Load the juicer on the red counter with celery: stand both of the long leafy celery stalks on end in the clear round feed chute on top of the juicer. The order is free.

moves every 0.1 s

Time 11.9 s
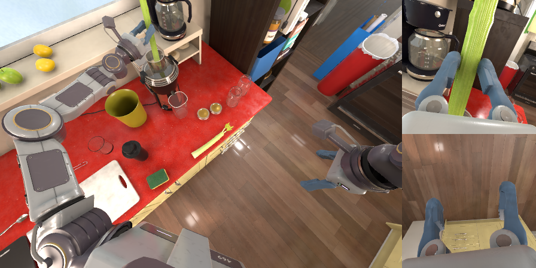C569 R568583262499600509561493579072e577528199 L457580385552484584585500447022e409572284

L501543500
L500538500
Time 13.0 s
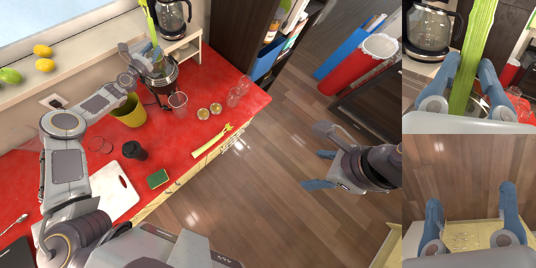C569 R568583262499600509561493579072e577528199 L457597385552484584585500447022e413583288

hold
hold
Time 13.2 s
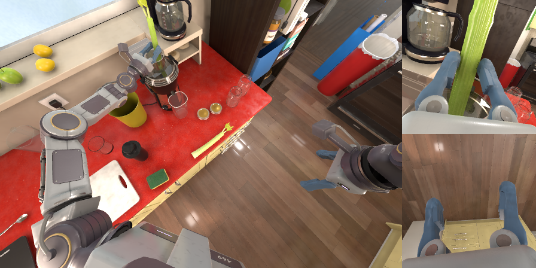C569 R568583262499600509561493579072e577528199 L457597385552483583585500447025e413583288

hold
hold
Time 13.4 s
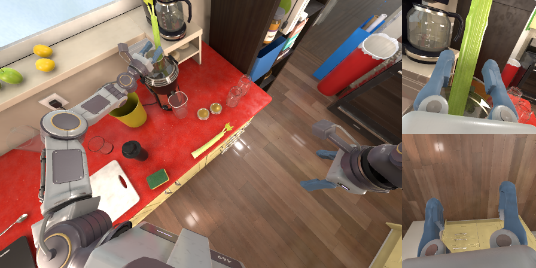C569 R568583262499600509561493579072e577528199 L457597385552483583585500447041e413583288

hold
L500500499
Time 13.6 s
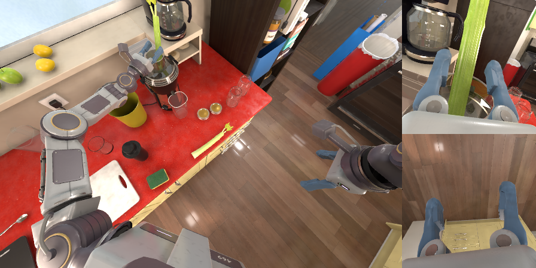C569 R568583262499600509561493579072e577528199 L457597385552483583585500447044e413583288

L499497492
L499494484499500500500
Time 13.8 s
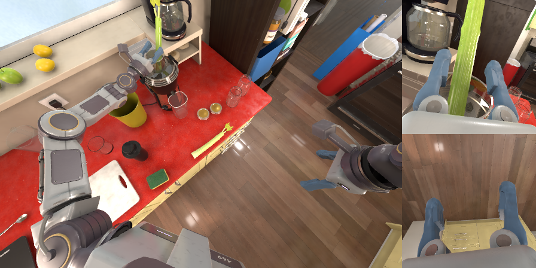C569 R568583262499600509561493579072e577528199 L457597385552483583585500447044e412583287

L502491473495501503500e475472484
L507491464489503506500
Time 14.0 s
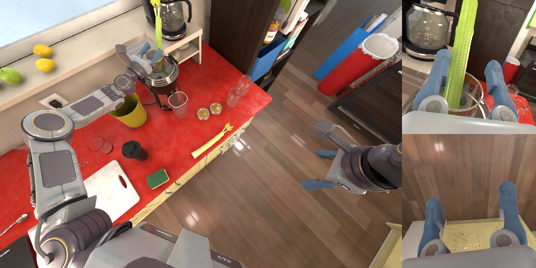C569 R568583262499600509561493579072e577528199 L457595379553486584584500447044e408579285

L515492456485504510500
L522495451482505512500
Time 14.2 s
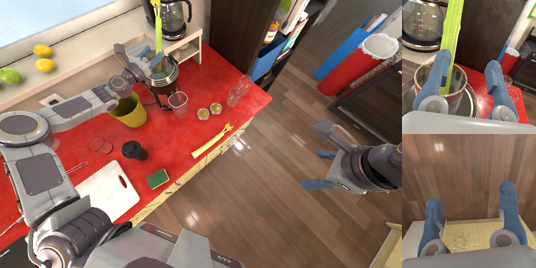C569 R568583262499600509561493579072e577528199 L460594372555497583583500445044e402572280

L531500447481506513500
L536504446480507514500
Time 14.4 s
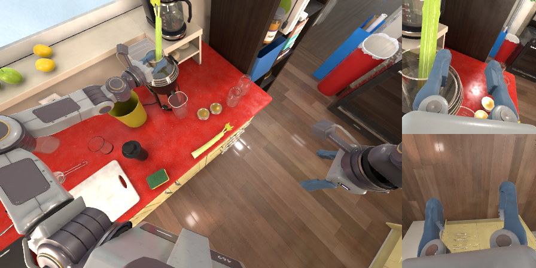C569 R568583262499600509561493579072e577528199 L464593365557507582582500443044e398567275

L541510446481506515500
L543514448481506515500
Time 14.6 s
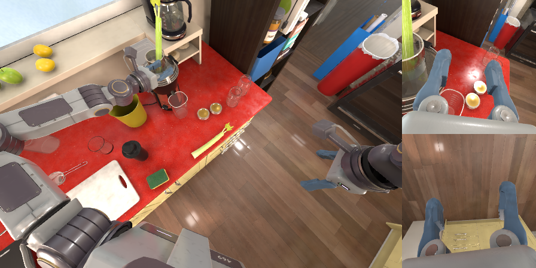C569 R568583262499600509561493579072e577528199 L472595353559524577579500439044e397562272

L545520450482505515500
L545524453483505514500
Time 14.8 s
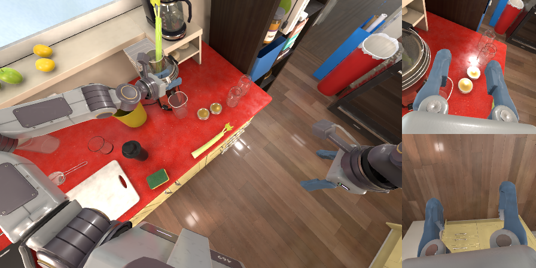C569 R568583262499600509561493579072e577528199 L480599345559537572577500437044e400557272

L545530456483505514500
L545534458484505514500
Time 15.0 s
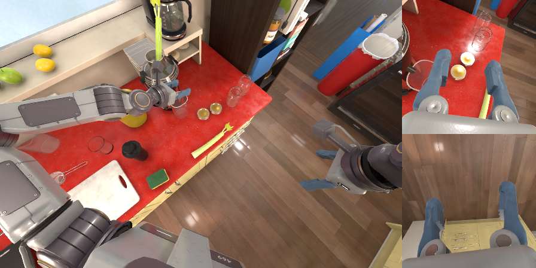C569 R568583262499600509561493579072e577528199 L486602339558545568576500435044e406551274

L544539461484505514500
L542543464485505514500
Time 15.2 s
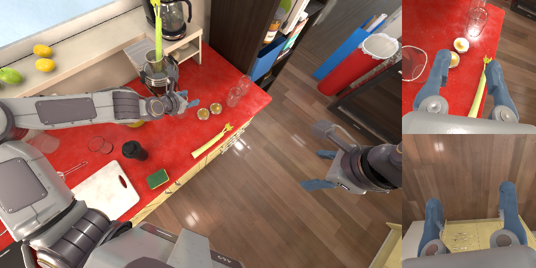C569 R568583262499600509561493579072e577528199 L495611330555559560574500432044e415547276

L539547467485504514500
L537551470486504513500
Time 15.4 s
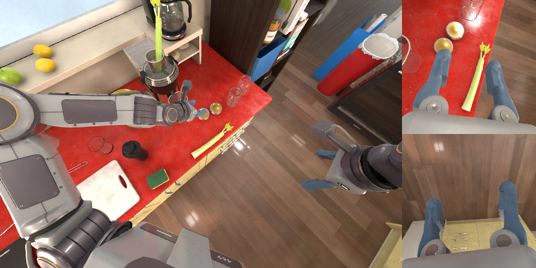C569 R568583262499600509561493579072e577527199 L502619325551568553572500431044e425546279

L534555473487504513500
L531558477488505513500
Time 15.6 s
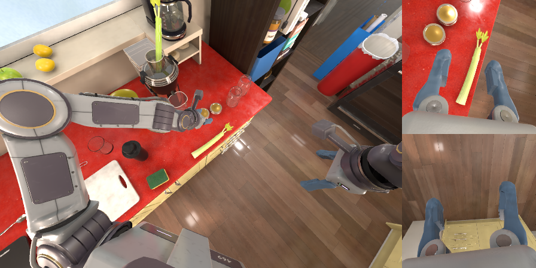C569 R568583262499600509561493579072e577527199 L508629320546576546570500429044e436548282

L526561481488505513500
L522563484488504512500
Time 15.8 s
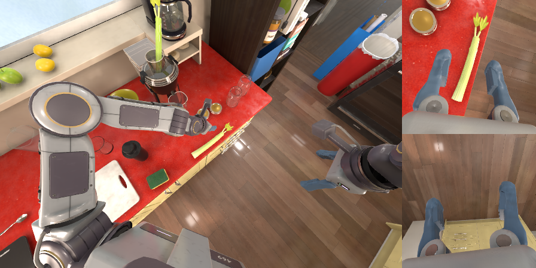C569 R568583262499600509561493579072e577527199 L513639317541582539568501427044e445552285

L518565487489503511500
L514566490490503511500
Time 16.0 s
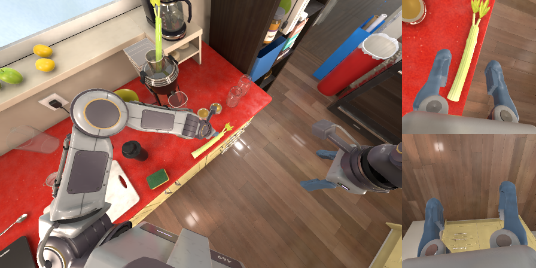C569 R568583262499600509561493579072e577527199 L515648315537586534567500426044e453558287

L510563494491503510500
L506558497492503509500
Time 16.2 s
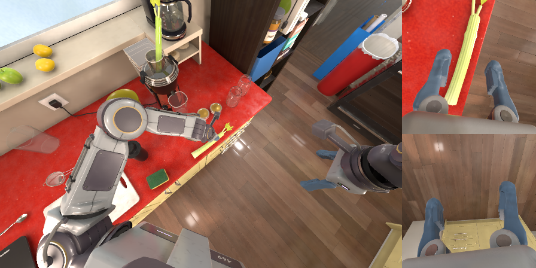C569 R568583262499600509561493579072e577527199 L518662314531591527566500425044e459566288

L503545499494502506500
L501532500497502504500
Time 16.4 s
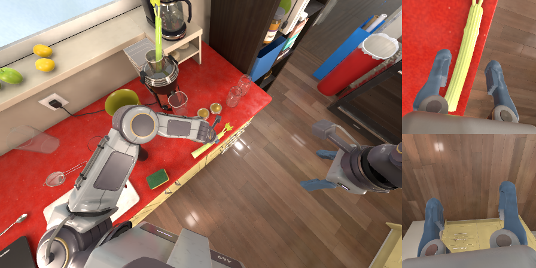C569 R568583262499600509561493579072e577528199 L518670313528593523565500424044e464573288

L500518501499501502500
hold
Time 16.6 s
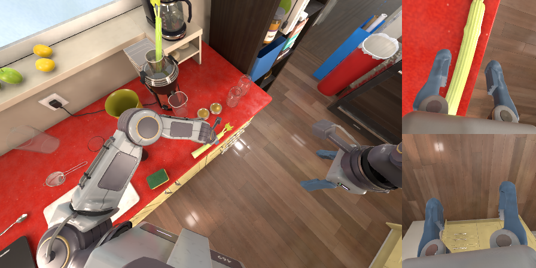C569 R568583262499600509561493579072e577528199 L518673314527594522564500423044e465577288

hold
hold
hold
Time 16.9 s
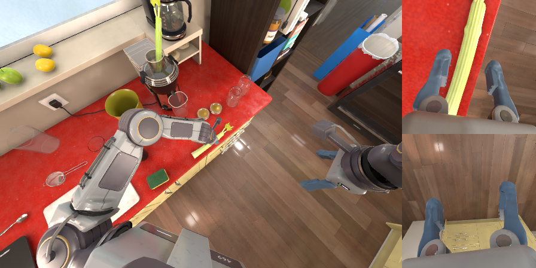C569 R568583262499600509561493579072e577528199 L518673314527594523564500423044e465577288

L501505501
L503511502
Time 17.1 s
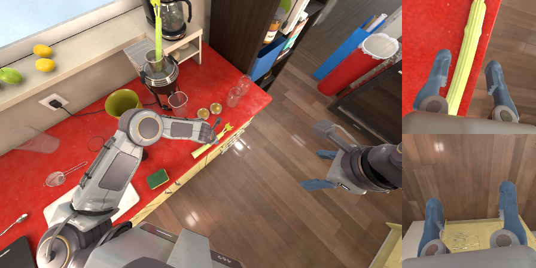C569 R568583262499600509561493579072e577528199 L518673314527594523564500423044e465577288

L506520504499501501500
L508524505
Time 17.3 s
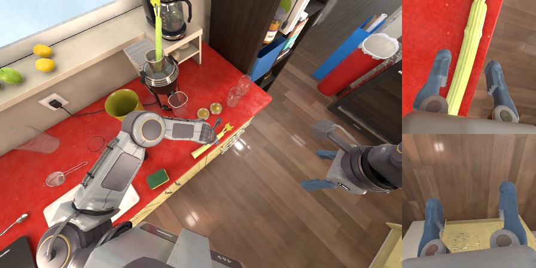C569 R568583262499600509561493579072e577528199 L519676314526594522564500423044e467580287

L508525505
L506522504500500500494
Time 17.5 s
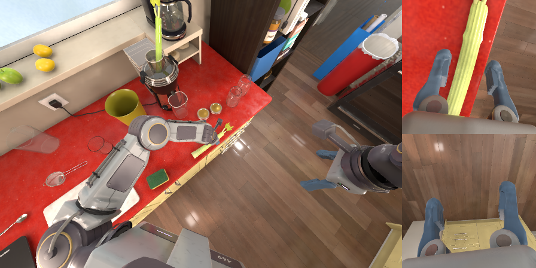C569 R568583262499600509561493579072e577528199 L521681315526594521563500423044e469585286

L505517504
L504513503
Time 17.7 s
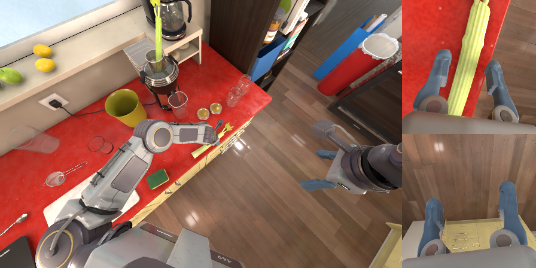C569 R568583262499600509561493579072e577528199 L521684316526594521563500423044e470589286

hold
L501504500
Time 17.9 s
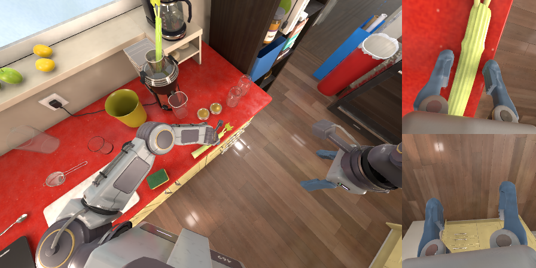C569 R568583262499600509561493579072e577528199 L522686316526594521563500423038e471591285

hold
L500500500500500500478
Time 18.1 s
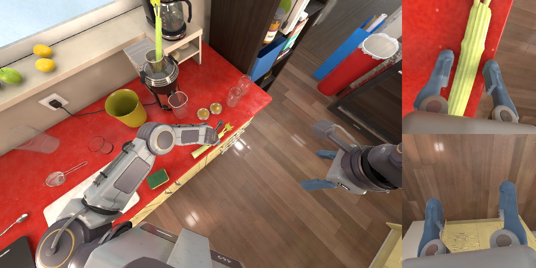C569 R568583262499600509561493579072e577528199 L522686316526594521563500423038e471591285

hold
hold
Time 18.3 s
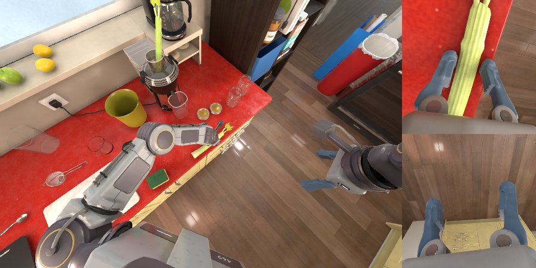C569 R568583262499600509561493579072e577528199 L522686316526594521563500423026e471591285

hold
hold
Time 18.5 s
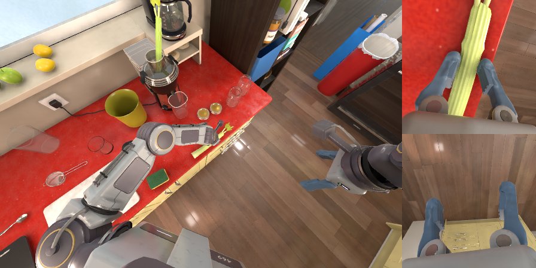C569 R568583262499600509561493579072e577528199 L522686316526594521563500423022e471591285

hold
hold
L500500501500500500490
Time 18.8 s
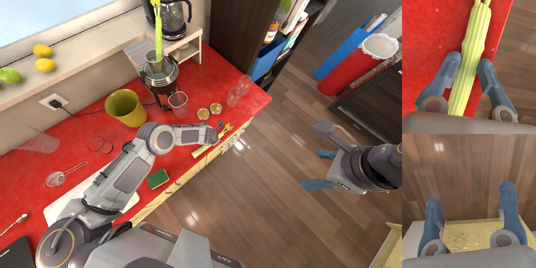C569 R568583262499600509561493579072e577528199 L522686316526594521563500423021e471591285

hold
hold
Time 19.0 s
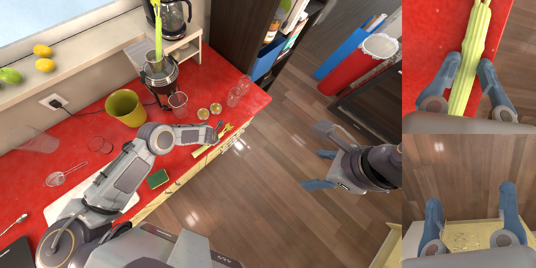C569 R568583262499600509561493579072e577528199 L522686317526594521563500423021e471591285

hold
hold
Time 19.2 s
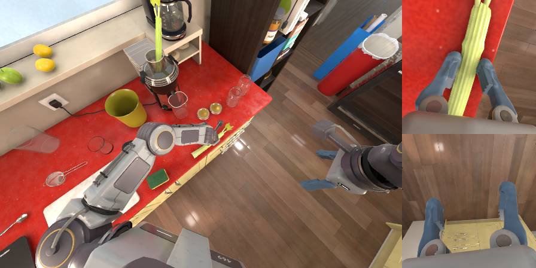C569 R568583262499600509561493579072e577528199 L522686317526594521563500423021e471591285

L500491500501500499500
L499481500
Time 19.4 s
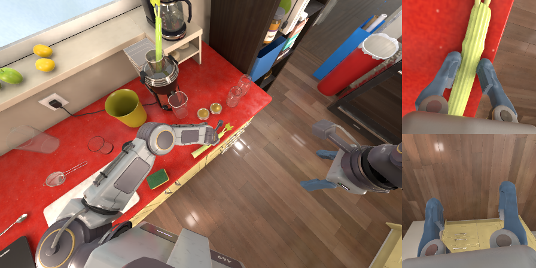C569 R568583262499600509561493579072e577528199 L522686316526594522563500423021e471590285

L498465502502500497500
L498453503503499495500e485459507
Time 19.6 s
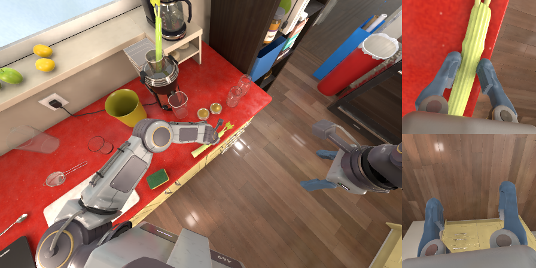C569 R568583262499600509561493579072e577528199 L522683317527594522564500423021e469586286

L496442506506498492500e478450506
L494435508508498490500
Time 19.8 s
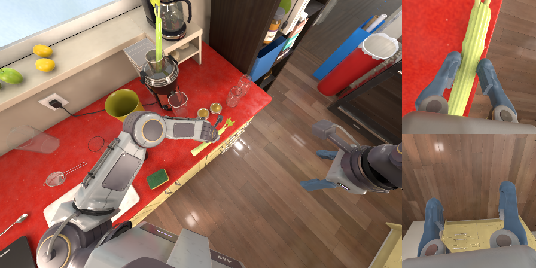C569 R568583262499600509561493579072e577528199 L521671317531591526564500423021e466577288

L491433510509497488500
L489432512510497488500
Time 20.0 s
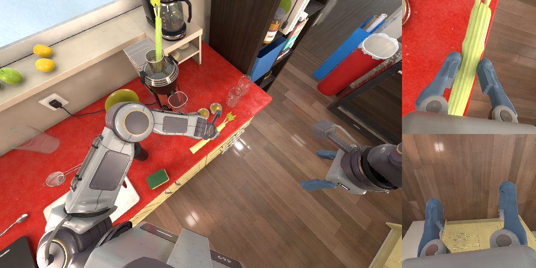C569 R568583262499600509561493579072e577528199 L520660319537587531565500424021e460568288

L488432513510497488500
L486432514510496488500
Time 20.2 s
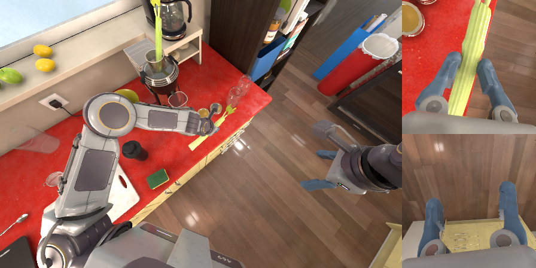C569 R568583262499600509561493579072e577528199 L518648321542582537567499426021e453561288

L484433515510496487500
L482434516511496487500
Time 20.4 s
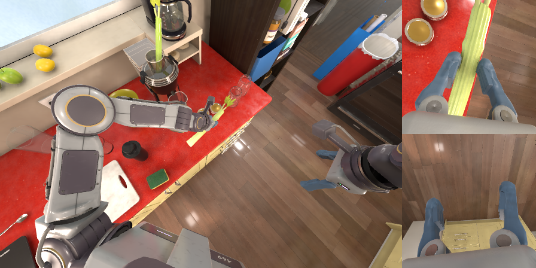C569 R568583262499600509561493579072e577528199 L515637323547577543569499427021e446555286

L481435518512496487500
L479436519512496487500
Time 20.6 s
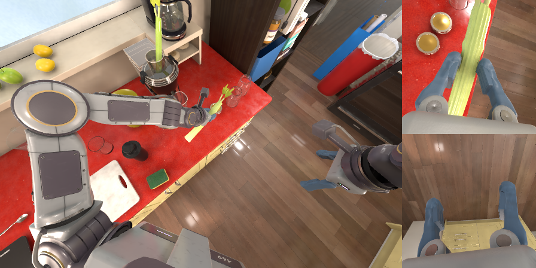C569 R568583262499600509561493579072e577528199 L512625326552570549570498429021e438550284

L477436521512496487500
L475437521512496487500
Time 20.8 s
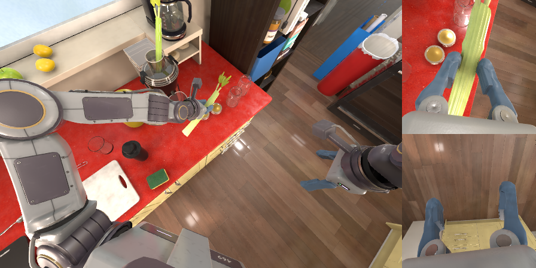C569 R568583262499600509561493579072e577528199 L509617329555564554571498430021e430547281

L473438522513496487500
L471440524513495487500
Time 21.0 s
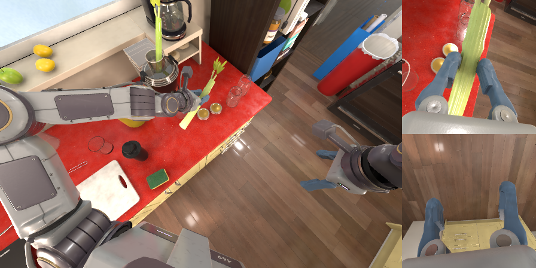C569 R568583262499600509561493579072e577528199 L504603333559553561573497432021e423545278

L468442526514495487500
L466444527514495487500
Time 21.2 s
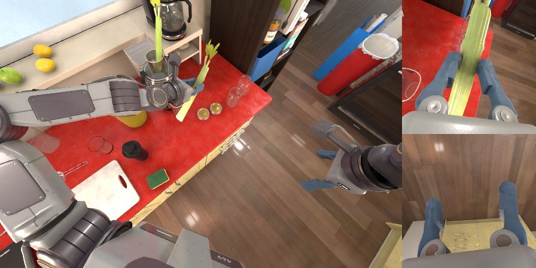C569 R568583262499600509561493579072e577528199 L500596336560546565574497433021e416546275

L464446528515495486500
L462448530515495486500
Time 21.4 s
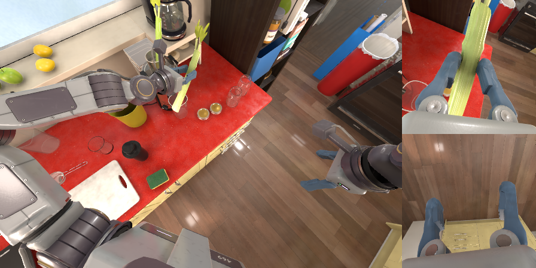C569 R568583262499600509561493579072e577528199 L494586341562536570576496435021e409547272

L459452532516495486500
L457456534517495486500
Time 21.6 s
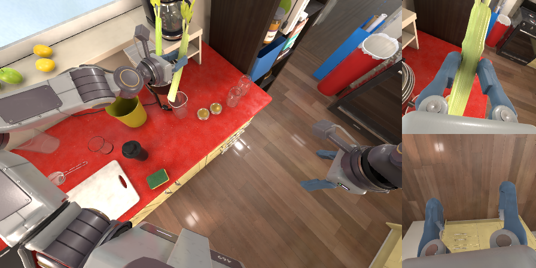C569 R568583262499600509561493579072e577528199 L487577346562524575577496437021e403550271

L454461536518494485500
L452466538518494485500
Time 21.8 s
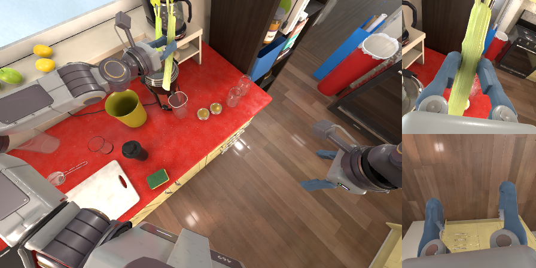C569 R568583262499600509561493579072e577528199 L478568354561508579579495439021e399554270

L450473539519494485500
L450480540519494486500
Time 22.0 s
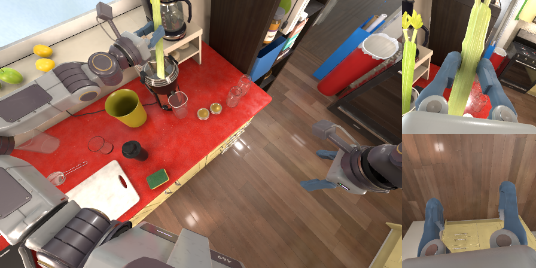C569 R568583262499600509561493579072e577528199 L470562361558494581581494441021e397558271

L452488539518494487500
L456494537517495488500
